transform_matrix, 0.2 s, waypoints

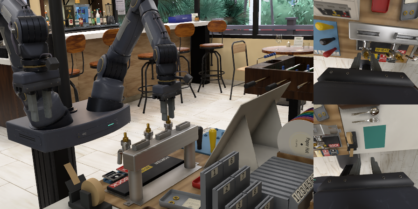R 431 -412 311, 0 0 -100, 0 -100 0, 30. L 476 69 193, 0 0 -100, 1 -100 0, 28. Base. Camera 1292 -952 579, -63 74 -25, 77 64 -4
right matrix: 1.000 0.002 -0.003 0.431 0.002 -1.000 -0.003 -0.412 -0.003 0.003 -1.000 0.311; gripper: 0.030
left matrix: 1.000 0.007 0.000 0.476 0.007 -1.000 0.000 0.069 0.000 0.000 -1.000 0.193; gripper: 0.028
base: 0.000 0.000 0.000

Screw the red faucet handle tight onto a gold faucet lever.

right matrix: 1.000 0.002 -0.003 0.430 0.002 -1.000 -0.004 -0.412 -0.003 0.004 -1.000 0.311
left matrix: 1.000 0.007 0.001 0.472 0.007 -1.000 0.000 0.083 0.001 0.000 -1.000 0.220; gripper: 0.041
